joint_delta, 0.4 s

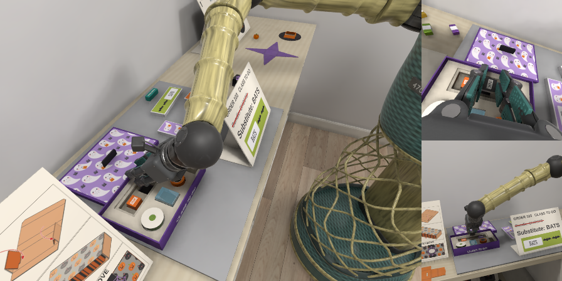R joints 97 11 70 87 54 86 112, 897 61 89, 63 -35 -69, -49 -87 -1, 27. Torso joints 596. Base. Camera 760 438 561, -7 -70 -71, -99 12 -2

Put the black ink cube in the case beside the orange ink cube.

R496498498497497498502473 B500500500
